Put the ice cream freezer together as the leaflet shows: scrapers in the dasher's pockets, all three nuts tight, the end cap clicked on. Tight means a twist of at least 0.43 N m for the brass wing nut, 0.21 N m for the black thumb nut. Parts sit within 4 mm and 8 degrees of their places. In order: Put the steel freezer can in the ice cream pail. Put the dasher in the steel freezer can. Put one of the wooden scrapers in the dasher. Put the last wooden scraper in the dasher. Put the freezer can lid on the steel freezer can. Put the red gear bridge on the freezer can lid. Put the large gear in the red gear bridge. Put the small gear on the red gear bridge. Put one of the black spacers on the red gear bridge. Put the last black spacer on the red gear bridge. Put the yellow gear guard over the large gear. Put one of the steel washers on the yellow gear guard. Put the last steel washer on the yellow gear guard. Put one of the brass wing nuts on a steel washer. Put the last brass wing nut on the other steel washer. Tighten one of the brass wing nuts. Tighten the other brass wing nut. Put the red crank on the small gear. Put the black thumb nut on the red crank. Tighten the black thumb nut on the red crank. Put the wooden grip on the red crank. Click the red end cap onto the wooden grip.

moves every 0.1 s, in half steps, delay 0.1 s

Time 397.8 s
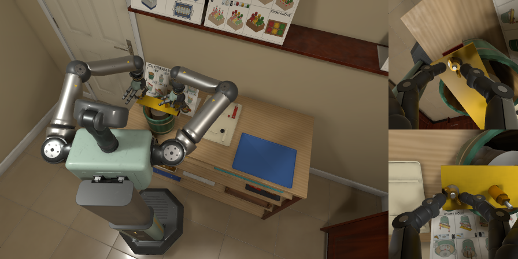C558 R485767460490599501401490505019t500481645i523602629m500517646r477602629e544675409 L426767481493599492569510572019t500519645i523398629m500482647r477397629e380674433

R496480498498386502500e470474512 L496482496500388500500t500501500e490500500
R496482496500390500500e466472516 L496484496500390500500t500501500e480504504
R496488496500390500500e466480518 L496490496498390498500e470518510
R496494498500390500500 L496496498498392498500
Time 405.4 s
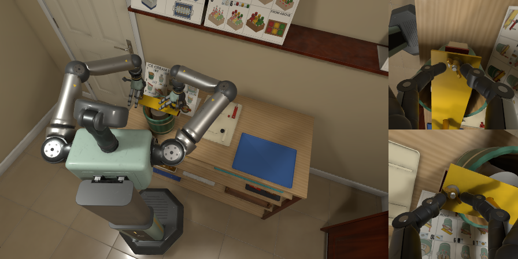C558 R485767460491600497404490472019t500480645i523602629m500517646r477602629e543677411 L426768481498599490512510599019t500519645i523398629m500482647r477397629e377676434

R498482496498388502500m500501500e464468512 L496482496500388498500t500501500e462518510
R496484498500390500500e462470516 L496484496498390500500t500501500e466518508
R496488498500394500500e462472516 L496488496498394500500e470508502
R498492498500392500500e460472515 L496494496500392500500e466510502
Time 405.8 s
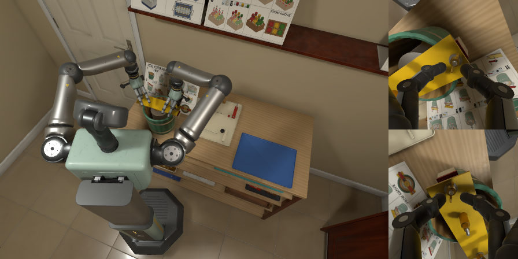C558 R485764460496599490458490410020t500480645i523602629m500518646r477602629e536670413 L426765480507599492434511574019t500520645i523398629m500482647r477397629e367678436

R498496498500392502500e462476512 L498496496500390500500
R498498498500390502500 L498500496500390498500e472518504
R498498496500392500500e470486510 L498500498500394498500e480506500
R496498496500394500500 L498498498500394498500e488502500
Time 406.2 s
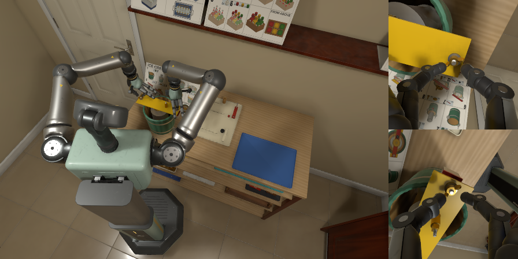C558 R485764460503599490528489405020t500480645i523602629m500518646r477602629e530666414 L426765481510599499401510512020t500520645i523398629m500482647r477397629e362681436

R498500496500394500500 L500498496500392498500e494500500
R500504498500396500500 L500504496500394500500e504498500
R500510498500394502500e494500504 L500510496500394500500e512496498
R498518496500392502500e504512504 L498516496500394498500e518496500
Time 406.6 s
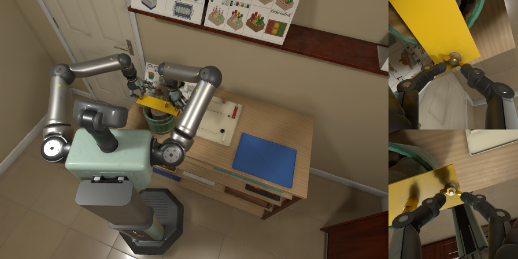C558 R485765460510599496593489464020t500480645i523602629m500518646r477602629e526662414 L426766481507599508430510429020t500520645i523398629m500482647r477397629e360680436

R500522496500388502500e512520506 L500522496498388498500e524498502
R500516498500414500500e514520506 L500516498500412498500e524500502
R500506498500458500500e506514506 L500508498500458500500
hold
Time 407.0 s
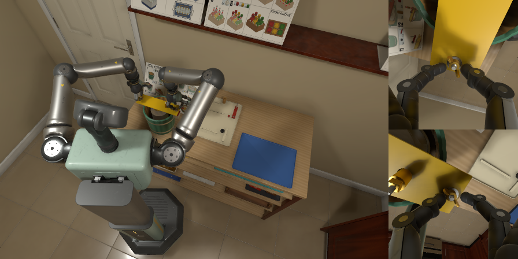C558 R485768460510599502597489523020t500480645i523602629m500518646r477602629e529665415 L427770481502599510483510402020t500520645i523398629m500482647r477397629e364679436

R496498496 L496498496
hold
hold
L498498498502518500500
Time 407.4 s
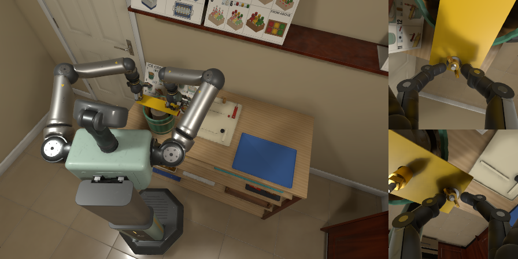C558 R485768460510599502597489523020t500480645i523602629m500518646r477602629e529665415 L426769481502600510483510402020t500520645i523398629m500482647r477397629e364679436

L500498498502538500500
L498498498500544500500
L498498498500544500500
R498498498 L498498498500546500500
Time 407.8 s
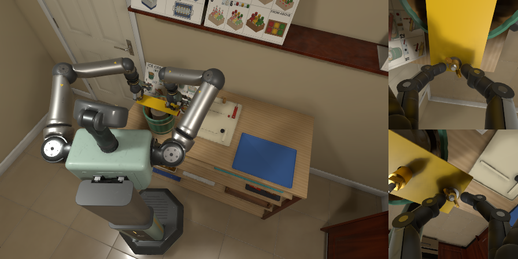C558 R485768460510599502597490523020t500480645i523602629m500518646r477602629e529665415 L426769481504599509458510410020t500520645i523398629m500482647r477397629e362679436

L498498496500544500500e500490496
L498498496500544500500
L498498498500544500500
L496498500500544500500
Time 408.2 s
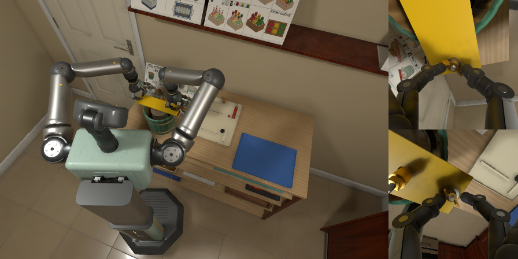C558 R485768460510599502597490523020t500480645i523602629m500518646r477602629e529665415 L427769480507599507427510433020t500520645i523398629m500482647r477397629e362676435

L498498500500544500500t500499500
L498498500502546500500
L498498498502544500500
L496498498500544500500t500498499e508490496
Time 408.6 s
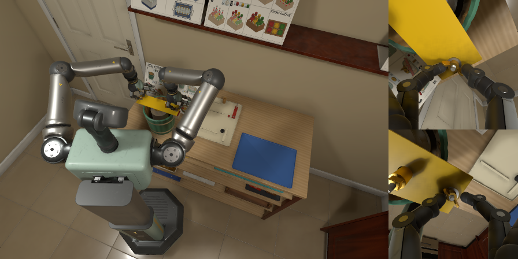C558 R485768460510599502597489523020t500480645i523602629m500518646r477602629e529665415 L426769480509599504409510461021t500521645i523398629m500482647r477397629e362675434

L498498500500546500500
L498498498500546500500t500498499
L498498498500544500500m500501499
L500498498500544500500
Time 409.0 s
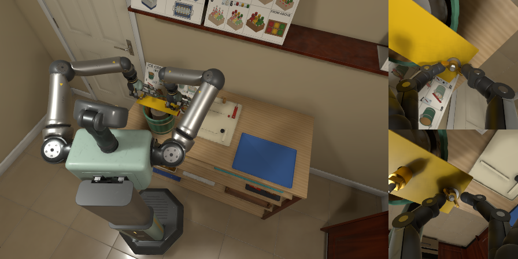C558 R485768460510599502597489523020t500480645i523602629m500518646r477602629e529665415 L426769481510599500401510494022t500520645i523398629m500481647r477397629e363673433

L500498498502546500500t500497499m500502499
L500498498502546500500e518488496
L500498498500544500500t500498499
L500498498500534500500t500495499i500503502m500507498r500503503
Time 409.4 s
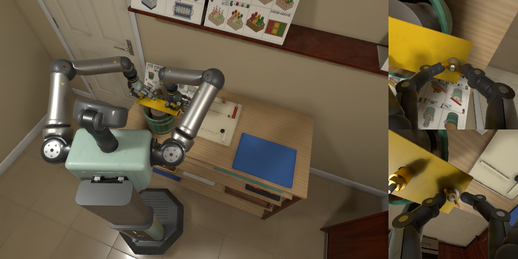C558 R485768460510599502597489523020t500480645i523602629m500518646r477602629e529665415 L426770481510599497404510526022t500520645i523398629m500481647r477397629e366670432

L500498496500522500500i500506505r500506505
L498498496500518500500i500506505
L498498496500518500500i500506505m500507498r500506505
L500498496500518500500t500495498i500506505r500506505
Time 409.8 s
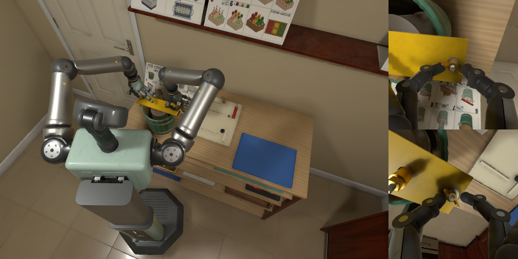C558 R485769460510599502597489523020t500480645i523602629m500518646r477602629e529665415 L426770481509599496409510539022t500520645i523404634m500481647r477403634e368670432

L500498496500518500500i500507505r500507505
L498498496502518500500r500503502
L498498496502518498500
L498498496500498500500i500502501r500501501
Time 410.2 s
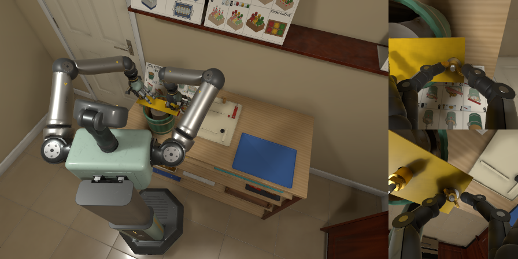C558 R485768460510599502597490523020t500480645i523602629m500518646r477602629e529665415 L426770481509599495414510550022t500521645i523410639m500481647r477408638e368669432

Li500502501r500503502
Li500503501r500502501
Li500502501r500499499
Lr500500499
Lr500502501
R498498496500516500500
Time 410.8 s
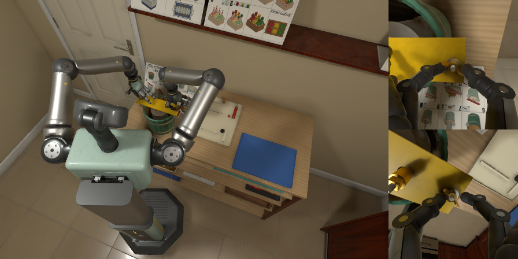C558 R485768460510599502597490523020t500480645i523602629m500518646r477602629e529665415 L426770481509599495412510546021t500521645i523413640m500482647r477409638e369669432

R498498496500534500500 Lr500503502
R498498498500542500500
R498498498500544498500
R498498498500546498500
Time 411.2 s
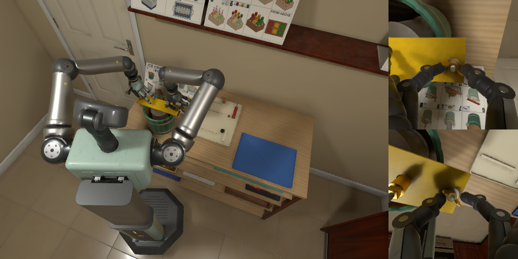C558 R485768460510599499599490498020t500480645i523602629m500518646r477602629e529667416 L426770481509599495412510546021t500521645i523413641m500482647r477413641e369669432

R498498498502546500500
R498498496502544500500
R500498498500544500500
R500498500500544500500
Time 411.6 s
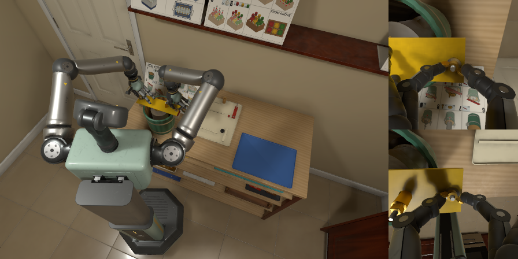C558 R485768459510599497594490468020t500480645i523602629m500518646r477602629e529669417 L426770481509599495412510546021t500521645i523413641m500482647r477413641e369669432

R500498500500546498500e494504506
R500498500500546498500
R500498498500544498500m500499501
R502498498502546500500 Lt500495499
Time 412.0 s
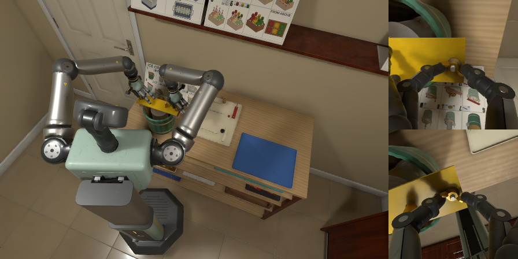C558 R485768459508599493576489436021t500480645i523602629m500519646r477602629e530670418 L426770481509599495412510546020t500520645i523413641m500482646r477413641e369669432

R502498498502546500500m500498500
R502498498500546500500e500506504
R502498500500546498500t500502499m500497499e492492502
R500498498500544498500t500503499
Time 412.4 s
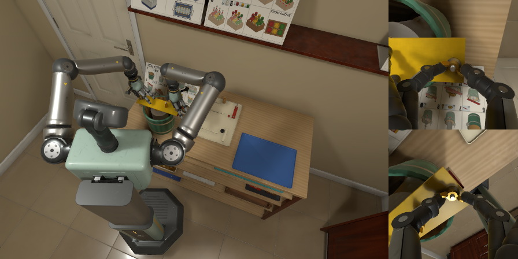C558 R485768460505599491550489414022t500479645i523602629m500519647r477602629e531671417 L426770481509599495412510546020t500520645i523413641m500482646r477413641e369669432

R502500498500544498500 Lt500496499i500499499m500505499r500499499
R502500498500536500500m500496499e502506500 Lt500497499i500498499r500498499
R502498498502526500500 Li500496498m500504499r500496498
R502498498502518500500t500503499 Lt500498499i500495497r500495497
